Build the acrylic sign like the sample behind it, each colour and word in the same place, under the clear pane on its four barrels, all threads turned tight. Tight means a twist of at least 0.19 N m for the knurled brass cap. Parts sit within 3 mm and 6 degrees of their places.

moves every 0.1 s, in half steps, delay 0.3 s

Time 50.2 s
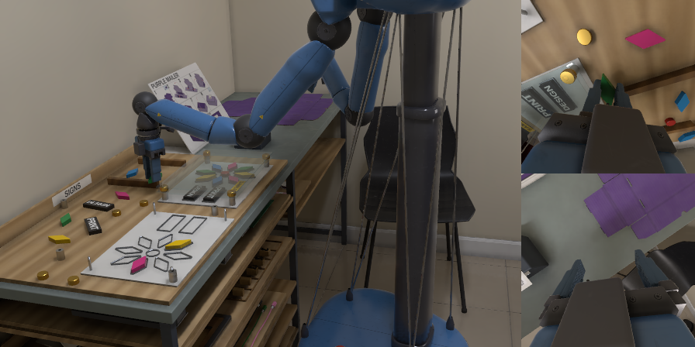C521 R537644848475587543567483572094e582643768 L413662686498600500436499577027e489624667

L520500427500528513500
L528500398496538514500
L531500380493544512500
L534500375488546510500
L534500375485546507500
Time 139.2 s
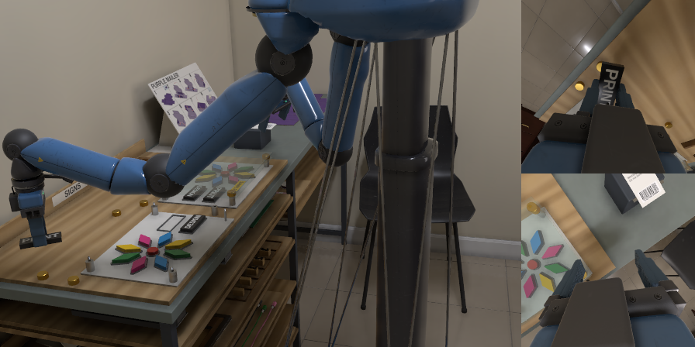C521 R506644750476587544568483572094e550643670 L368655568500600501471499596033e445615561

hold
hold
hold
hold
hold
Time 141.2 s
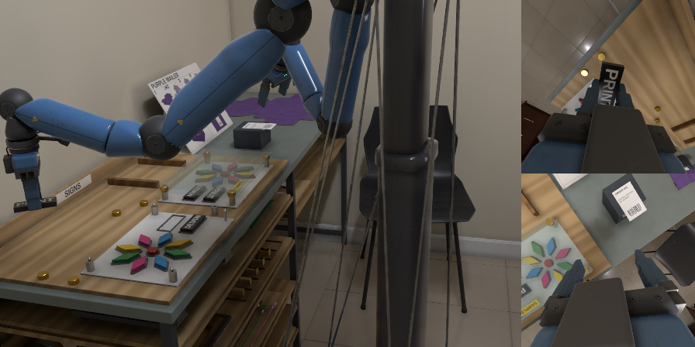C521 R506622751475587543568483572094e550622671 L368633570500600500471500596033e445595562

R500498500
hold
L502498501501498502500
L511498507502496506500
L527498521501490510500
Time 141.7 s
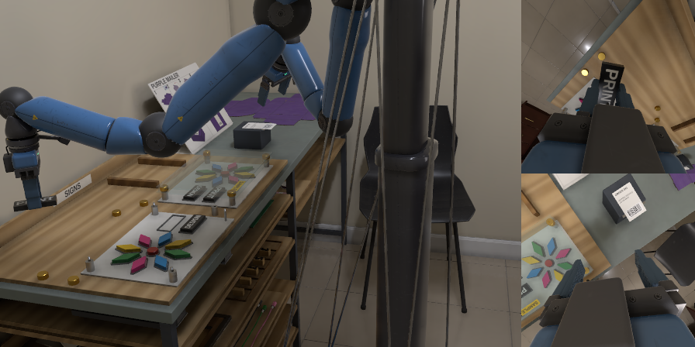C521 R506622751476587543568483572094e551620670 L368633570500600500471500596033e446593562

L554498547505478515500
L578498566508468519500
L594498578509464516500
L601504585512460511500
L603516586514458504500
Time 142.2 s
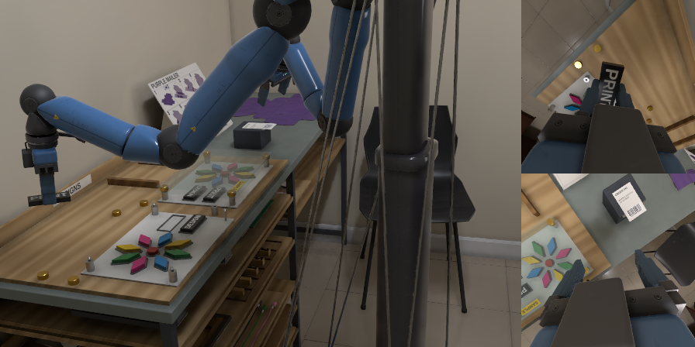C521 R506622751476587543568483572094e551620670 L377633577490599502460494591033e454601564

L601532585513460496500
L601556585511460488500
L601574587506458486500
L601580587501458481500
L598580583498460480500
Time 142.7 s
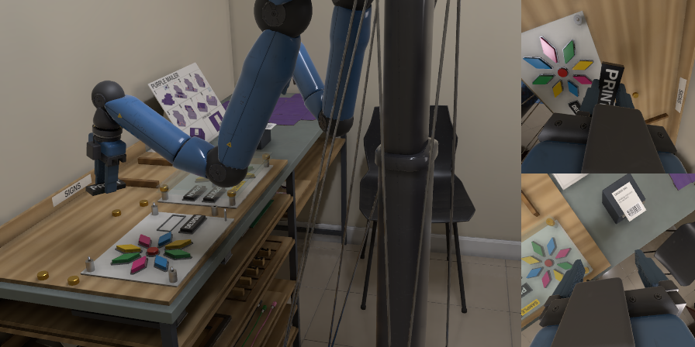C521 R506622751476587543568483572094e551620670 L404637600483598507429483569033e478615569

L589580575496464480500
L573580562493470485500
L545576539496482493500
L520564517499492498500
L507542504501496498500
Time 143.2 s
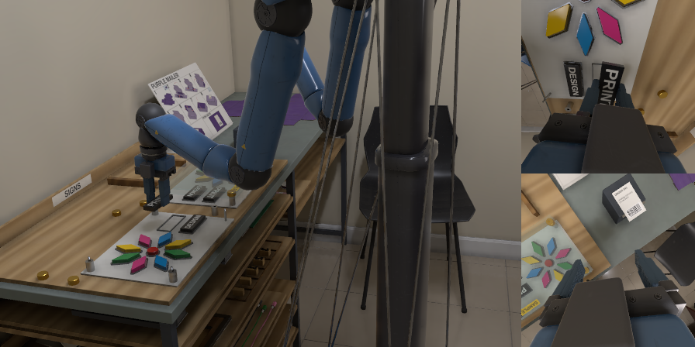C521 R506622751476587543568483572094e551620670 L430659623498600501408497538033e491619573

L502520501
L500506500
hold
hold
L498506501
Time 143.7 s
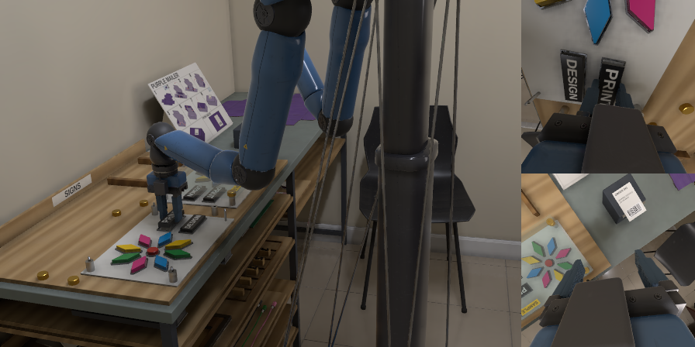C521 R506622751476587543568483572094e551620670 L434672626500600500405500532033e493619573

L498510501
L500510500
L500508500500500500510
L500504500500500500508
hold
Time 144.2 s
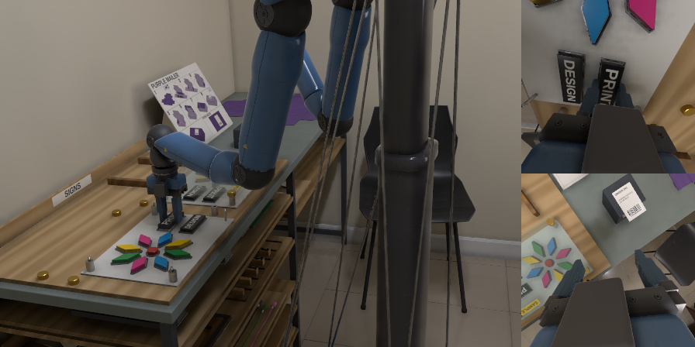C521 R506622751475587543568483572094e551620670 L434673627500600500405500532033e493619573

hold
hold
L500488500
L502472499
L507454502
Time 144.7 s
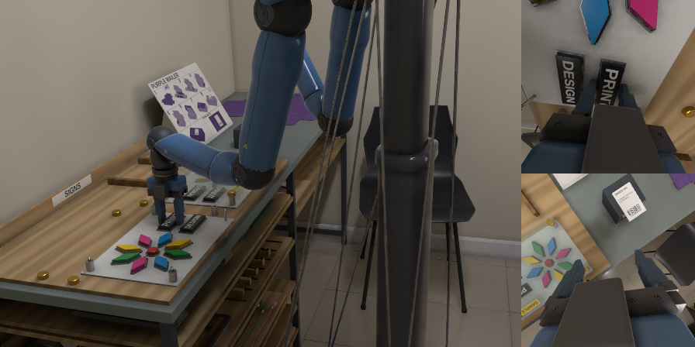C521 R506622751476587543568483572094e551620670 L434674627500600500405500532041e493619573

L517446507
L542460521
L573482534500500500491
L597496546
L604502548
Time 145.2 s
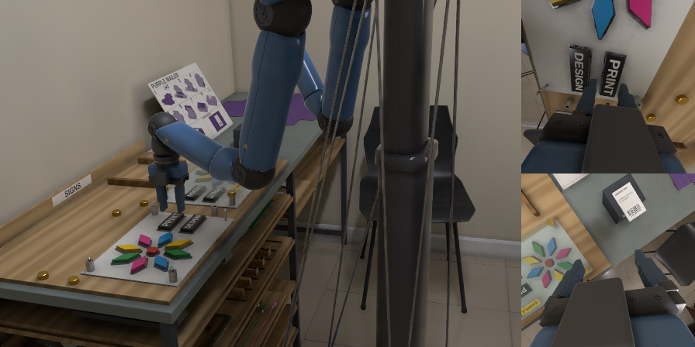C521 R506622751476587543568483572094e551620670 L436664628500600500405500532041e493619574

L585512539
L558520526
L529520514
L508514506
hold
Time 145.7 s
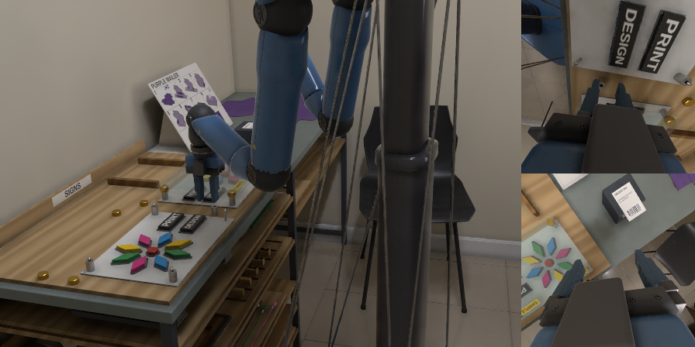C521 R506622751475587543568483572094e551620670 L460665639499600500405500532032e502620573

L500500500500500500500
hold
hold
L500512500
L499526498
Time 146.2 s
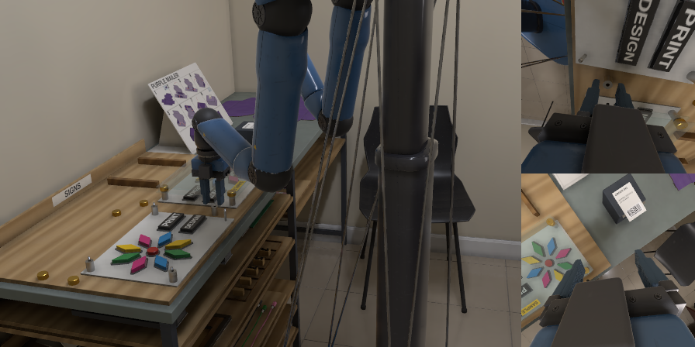C521 R506622751476587543568483572094e551620670 L462667641500600500405500532032e503621573

L499528498
L500524500
L502516499
L502508499
L500504500
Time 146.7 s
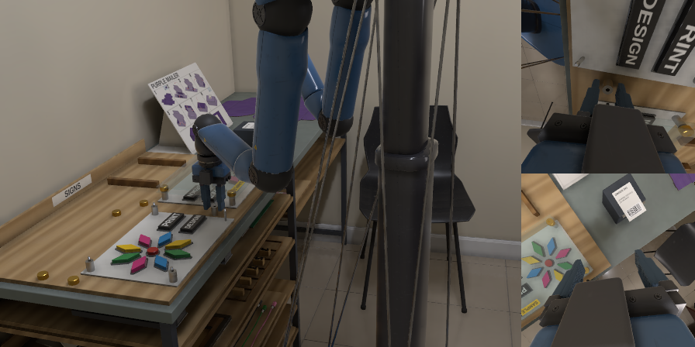C521 R506622751476587543568483572094e551620670 L462672641500600500405500532032e503621572

hold
hold
L500498500500500500481
hold
hold
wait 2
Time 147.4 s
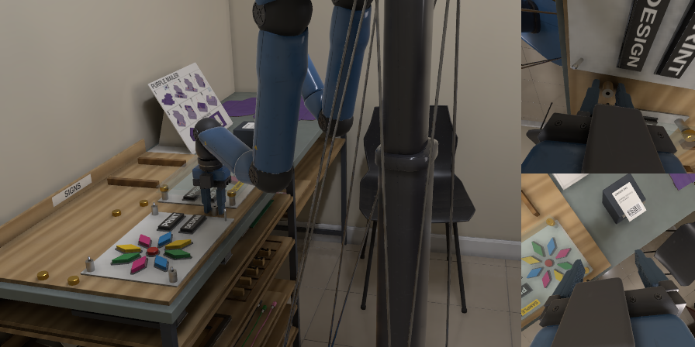C521 R506622751475587543568483572094e551620670 L462674641500600500405500532032e503621572

hold
L500498500
L500488500500500500494
L501472498
L504446493
L509426483
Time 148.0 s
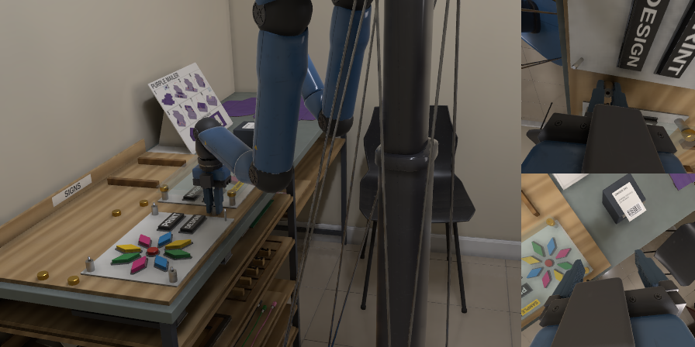C521 R506622751475587543568483572094e551620670 L462674641500600500405500532017e503621572

L524436461
L535462442
L533494442
L525518457
L514524477
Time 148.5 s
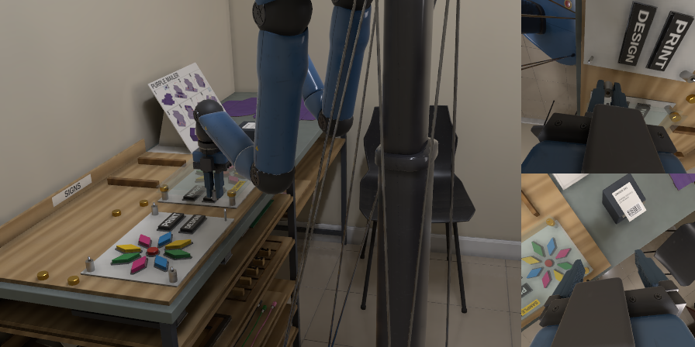C521 R506622751476587543568483572094e551620670 L465660636500600500405500532017e505621569

L505516494
L500508500
hold
hold
hold
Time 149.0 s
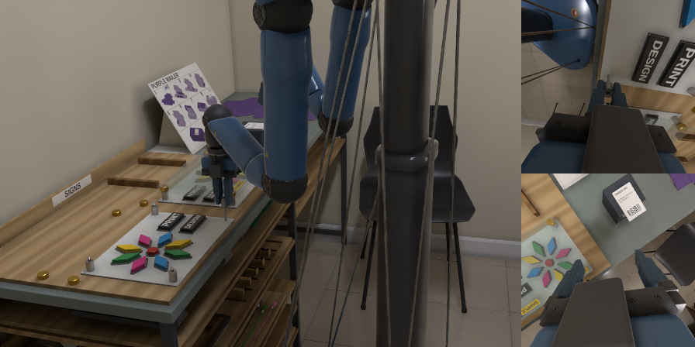C521 R506621751475587543568483572094e551620670 L471662627500600500405500532017e510622560

L500504500
L500510500498498501500
L500512500
L498510501
L500506500
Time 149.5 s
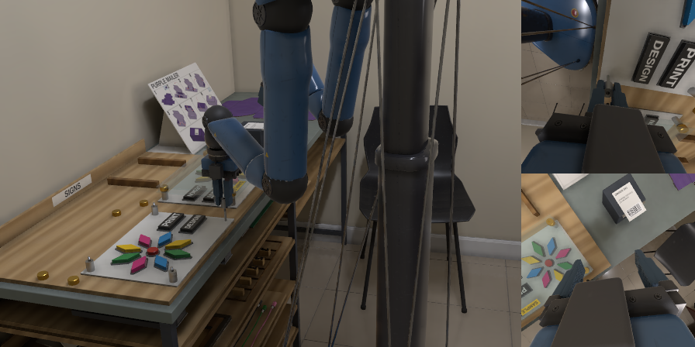C521 R506622751475587543568483572094e551620670 L471663627500600500405500532017e510622560

hold
hold
hold
R493504496498498499500 L500510500
R482512489491492497500 L500522500
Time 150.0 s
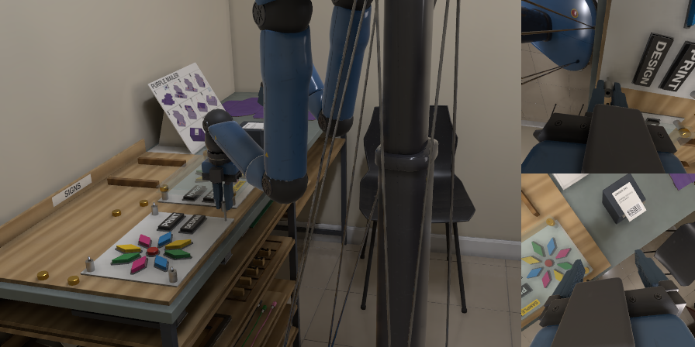C521 R506622751475587543568483572094e551620670 L470665627500600499405500531017e510622560

R459532475479484494500 L500528500
R436554461471474492500 L500528500
R419568451460466491500 L500522500
R412576445454462493500 L500512500500500500510
R416578448453462495500 L500506500500500500509
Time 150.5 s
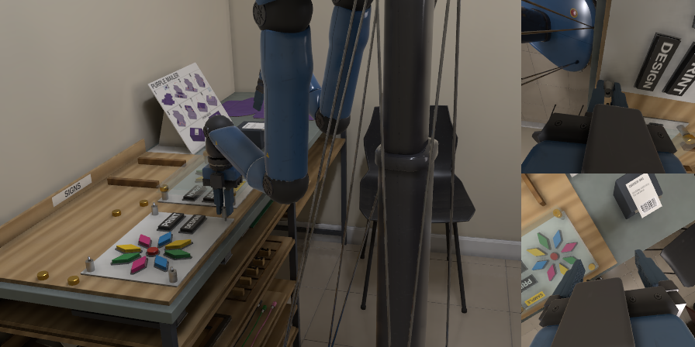C521 R500627747475592531561489579094e549620672 L471670627500600499405500531017e511623559

R428578455457468496500 L500500500
R453574470468478497500 L500490500
R476566484480488496500 L500476500500502500500
R492546494488496495500 L499450502500504500500
R499524498495498497500 L498430507502508499500
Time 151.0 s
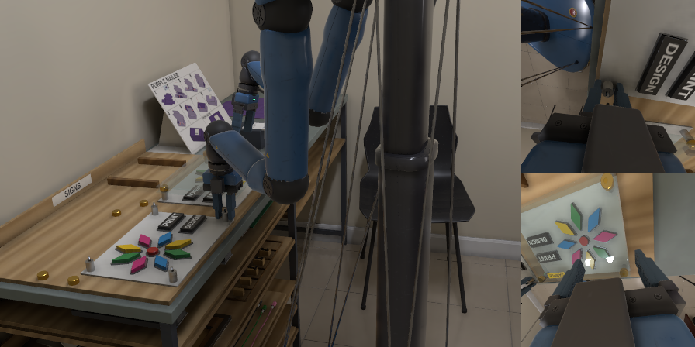C521 R478648733479597485533521592094e539615681 L470673627500600499405500531026e511623559

R502510499 L492438523506528500500
L484458544509550502540
L477478561511568503540
L474492573516580504540
L471498578517586507540
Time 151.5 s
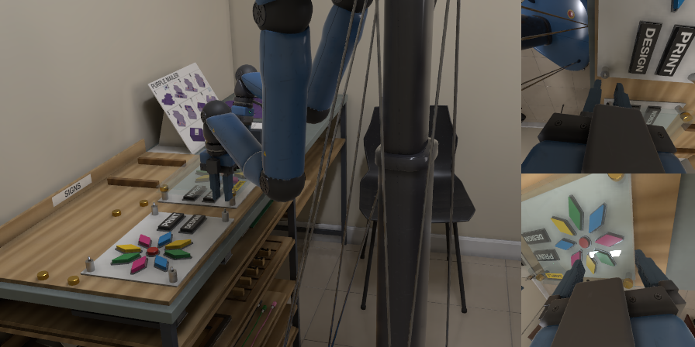C521 R477657732483596477530528591094e536614684 L469659631499600503411498546026e509622562

L471500578518588511540
L473500577517586514540
L473498577517584516500
L475498570515576516500
L478500559513566517500
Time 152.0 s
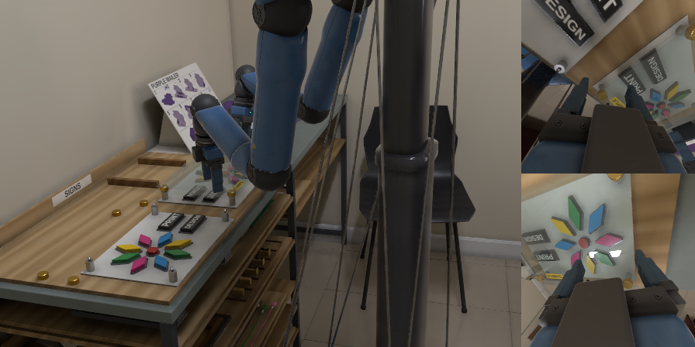C521 R477657732483596477530527591094e536614684 L461657651500599517469484594076e502620574

L486498538510544512500
L493498519506522507500
hold
hold
L500500500500500500500
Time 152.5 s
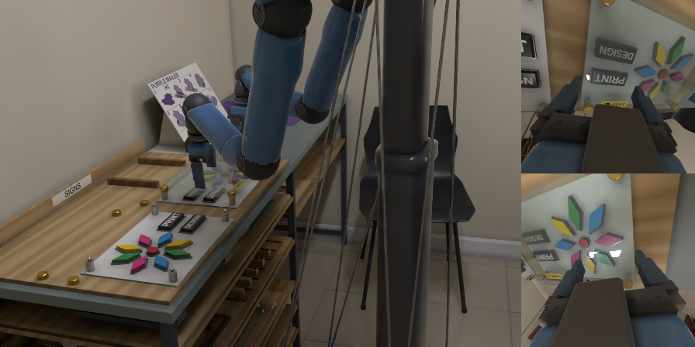C521 R477657732483596477530527591094e536614684 L455657666500596528528473592094e496617583

L500500500
R500502500 L500502500
R500512500499500498500 L501512498
R501522498 L503522497
R501524498 L503524497
R500520500 L501520498
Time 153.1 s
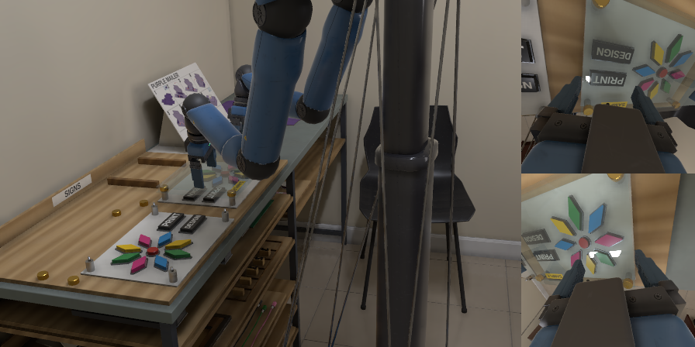C521 R477657732483596477530527591094e536614684 L455657667500596529530473591094e496617583

R500514500 L500514500
R499508498 L501508502
R498502494 L502502506
R497500489 L503498511
R496498487 L506498513
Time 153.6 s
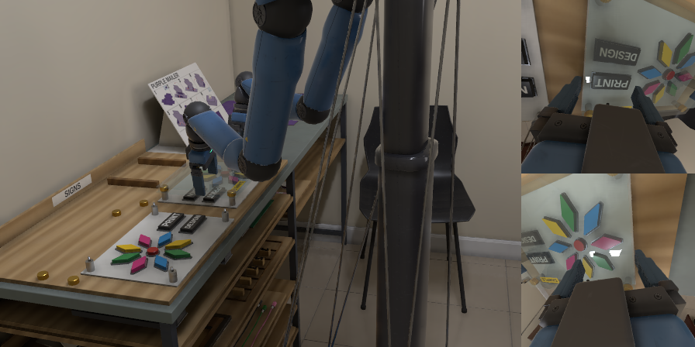C521 R477663732484596477530527591094e536614683 L456663666500596529530473591094e497617582

R496498487 L506500513
hold
hold
hold
R495496485 L506492513
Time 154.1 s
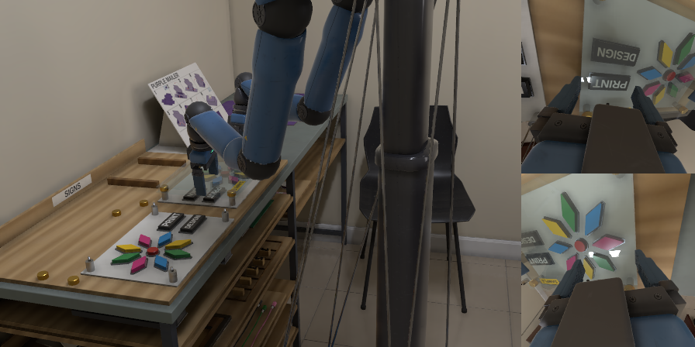C521 R476663731484596478530526592094e536615682 L456663668500596527530474592094e496617584

R495492485494500502500 L506486513
R495488485 L503482511
R494488481 L502480508
R492492465 L500484492
R486496446 L494490473
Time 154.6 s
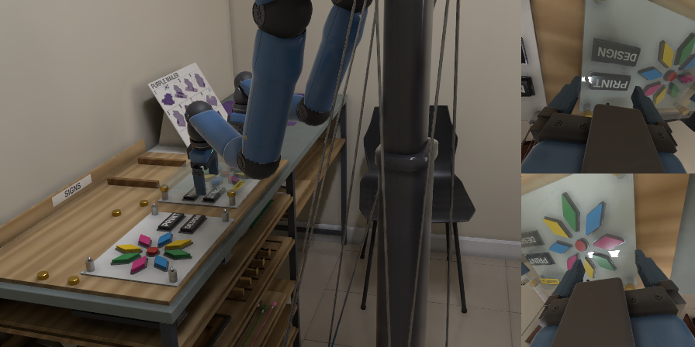C521 R476662730484596479530525592094e536615682 L456663668500597526530475592094e496617584

R479498423 L487494450
R472500406 L480494433
R470500394 L479496423
R470500392 L478496421
R470500394 L478494421
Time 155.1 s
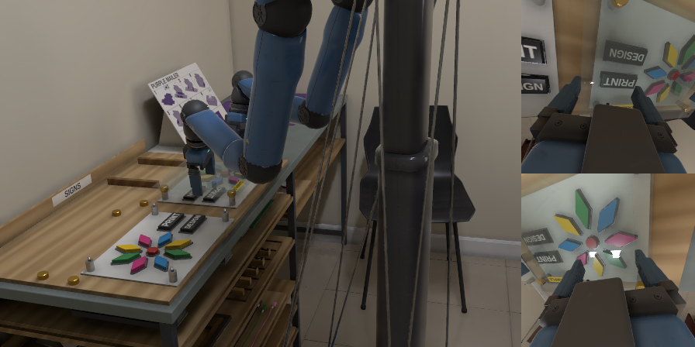C521 R474660722484596479530525592094e538616677 L454661659500597526530475592094e498619578

R470500394 L476494421
R470500394 L476496421
R470500392 L476496421
R468498393 L476496420
R468498393 L478496419
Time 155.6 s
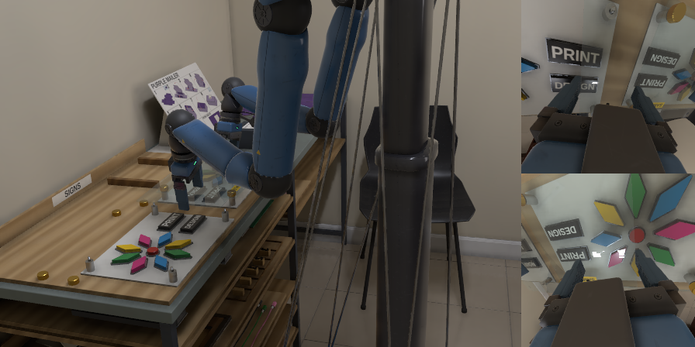C521 R467660697484596479531525592094e541620666 L447661634500596526530475592094e503622565

R468498395 L478496421
R470498394 L478498421
R470498392 L476498421
R468498393 L478498421
R468498393 L478498421
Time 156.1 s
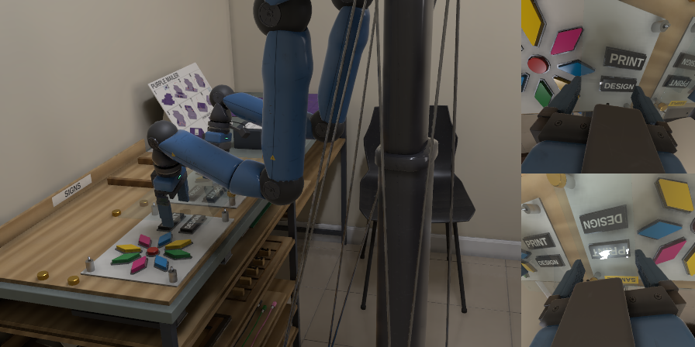C521 R460661672484597479531525592094e543621659 L440660609500596527530475592094e509623558

R468496393 L478498419
R468496395 L478498421
R469496397 L479500423
R472494406 L482500432
R476494421 L486500448
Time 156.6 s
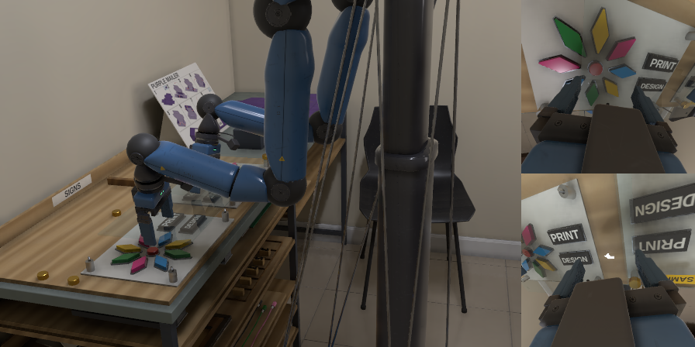C521 R453661647484597479531525592094e541620654 L432660584500596527530475592094e509623557

R483496444 L493500471
R489498464 L501502489
R493502477 L505506503
R493506485 L505512511
R494506487 L506510513
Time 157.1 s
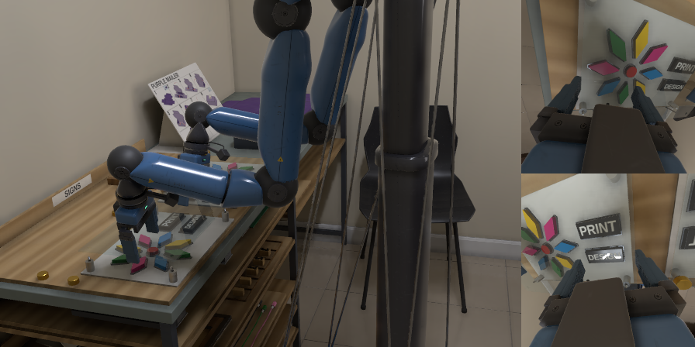C521 R448661628484597479531525592094e535619650 L427661565500596527530475592094e505622556

R493502485 L505506511
R495498485 L505504511506502498500
hold
hold
hold
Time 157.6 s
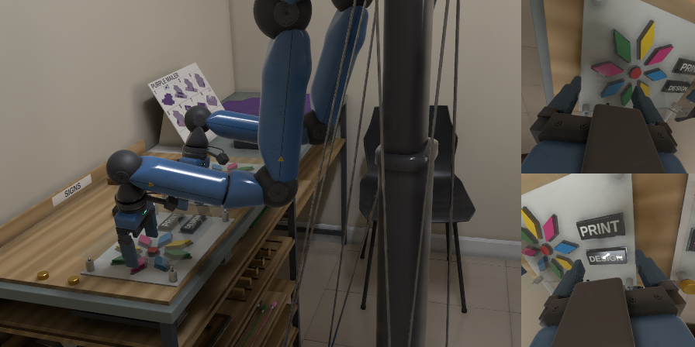C521 R448663627484596479531525592094e535619650 L427663564500596526530475592094e505622555

R494496487 L508500512
R494500487 L508504512
R496502487 L508508512
R496506487 L508510512
R493508485 L505512511
R493506485 L505512511
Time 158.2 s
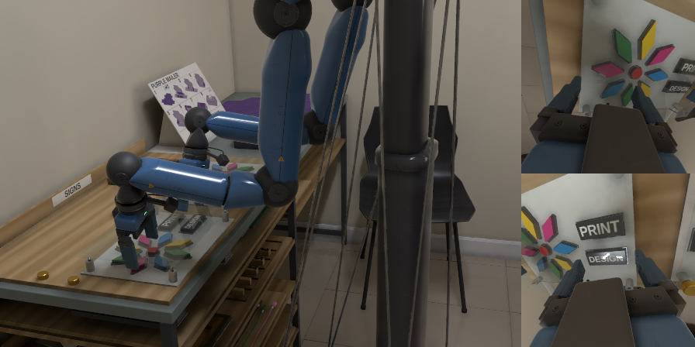C521 R448664627484596479531525592094e535619650 L427664564500596527530475592094e505622555

R494500487
L508502512
hold
hold
R496498487 L508504512
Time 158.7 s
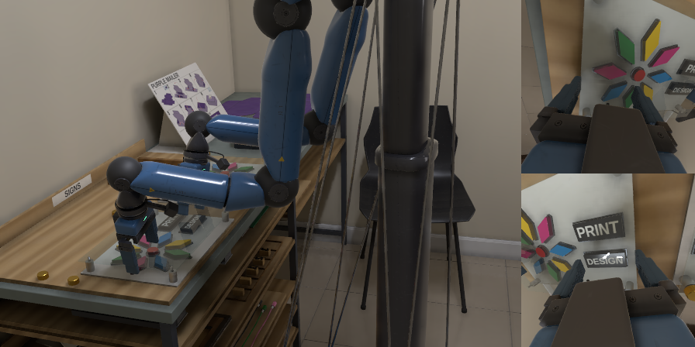C521 R448667627484596479531525592094e536619650 L427666564500596527530475592094e505622555

R496502487 L508506512
R494502487 L506506513
R494500487 L505506511
R498498492 L506504505
R499498498 L504500499
R502498506 L500500494
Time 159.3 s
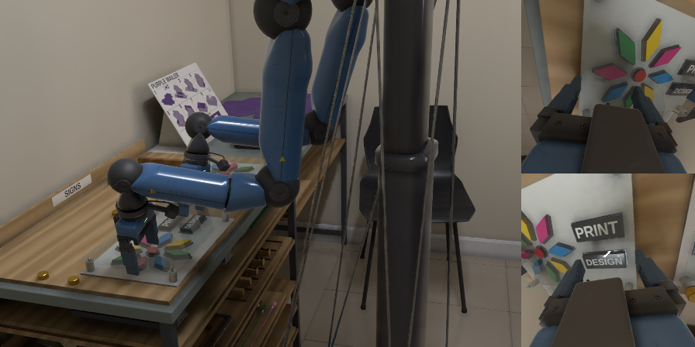C521 R448668627484596479531525592094e536619650 L427667564499596527530475592094e506622555

R503498511 L497496489
R503498510 L497486490
R501494504 L499476496
R500488500 L493464498499494498500
R502484501 L480458498497486497500
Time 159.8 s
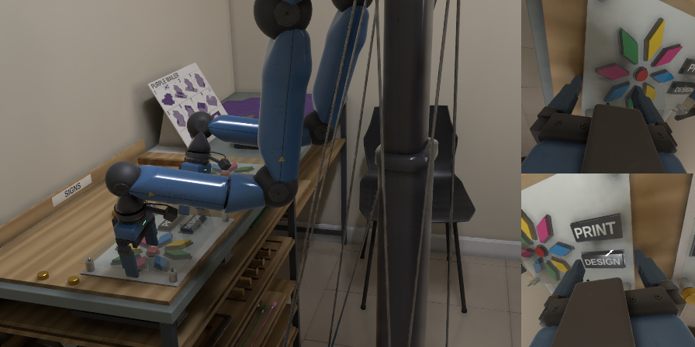C521 R448668628483596477530528591094e537620650 L427667562501596529530472591094e505622555

R507482508502502499500 L452472492489464491500
R513482521 L421490486481442487460
R528482550506506498500 L394498482479424485460
R547482580508510498500 L381502479475412487460
R561482599510510497500 L386508482474414491500
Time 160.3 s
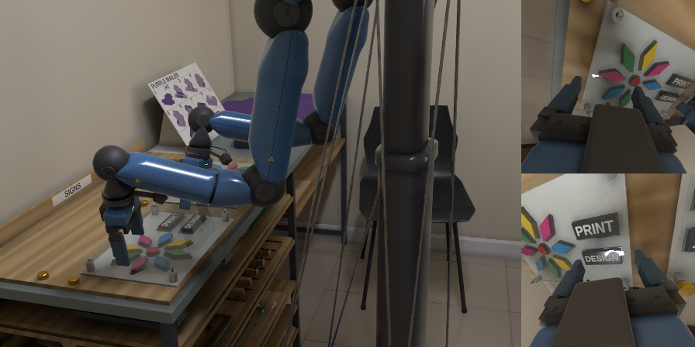C521 R449664630483596477531527591094e537620651 L419659561500597523510477597094e498621555

R566482608511510497500 L401518484478424496460
R568480609513512496500 L434532488485448500471
R568480609513512496500 L467542493492474502500
R569482611513512496500 L489536497496490501500
R569482611513512496500 L499522498
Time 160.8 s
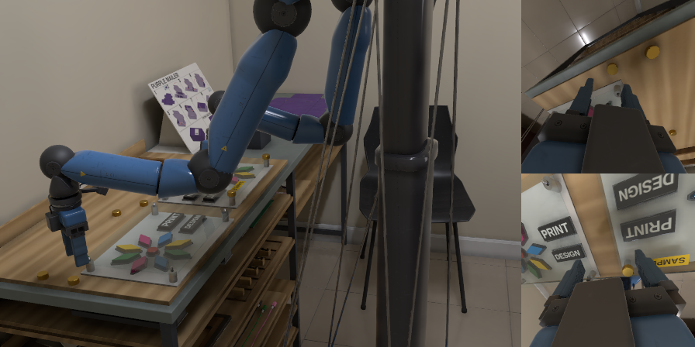C521 R463659654484598487539519590094e548622654 L390662555500600502439498580046e471612555

R567482612511512497500
R567482612512512498500 L500502500
R567482613514514498500
R567480613514514498500 L500500500
R567480612514512498500
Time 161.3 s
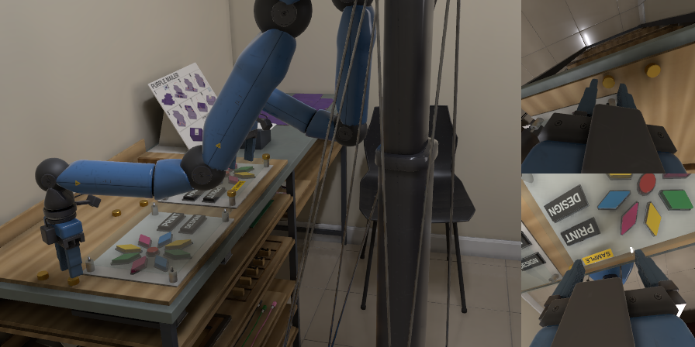C521 R481654684485599499550509586094e558623654 L387669555500600500434500575038e467610556

R567482612514512498500
R567482613514512498500
R567480612515512500500
R563482604513512500500
R554482590512510498500
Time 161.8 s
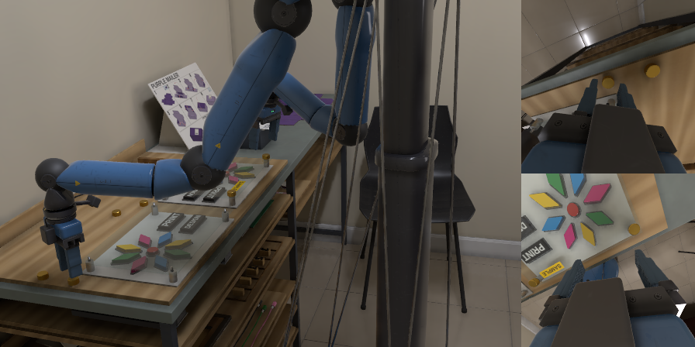C521 R499648715486598512560499580094e558623655 L387669555500600500434500575038e467610556

R537486560508506498500
R518492532504504499500
R506496513
R501498504
R500500500502500499500
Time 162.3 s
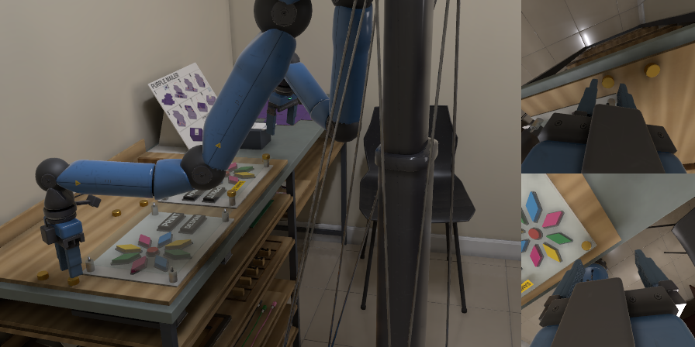C521 R513644737488597521566492575094e555622662 L387669555500600500434500575038e467610556

R500500500
L500502500
L500512500
L501524502
L501526502
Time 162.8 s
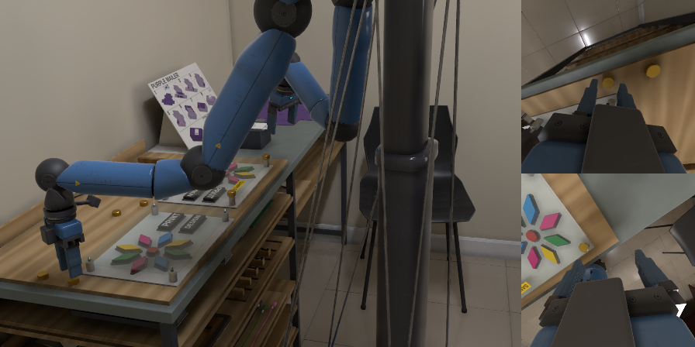C521 R513644738488597522567491574094e555622662 L387669555500600500434500575038e467610556

L500522500
L500516500
L500508500500500500480
L500504500
hold
